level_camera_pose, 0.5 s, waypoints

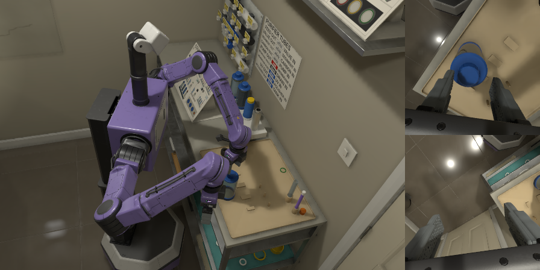R 86 966 610, 0 100 0, 13 0 99, 94. L 215 1161 943, 0 100 1, 72 -1 69, 56. Base. Camera 1366, 5 72 70, 100 -7 0
R521742402500600500513500599094 L554790486500600501572499569056 B500500500

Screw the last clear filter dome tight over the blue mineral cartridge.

R522742403 L553793484500600500569500572056
